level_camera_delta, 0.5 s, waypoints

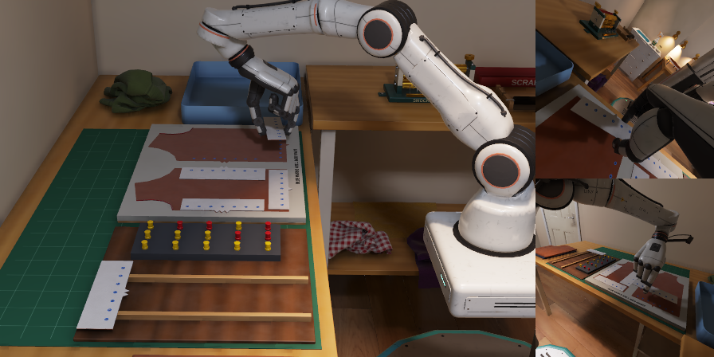R 26 702 1647, 2 100 -7, 100 -1 7, 24, tips 22 35 176, 21 96 178, 10 64 89, -14 60 80, -31 60 73. Base. Camera 785, 0 46 89, 100 -1 0

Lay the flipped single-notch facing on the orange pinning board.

R506527517500508500484t501510498i501491498m500499501r500500500l501499500 B500499500
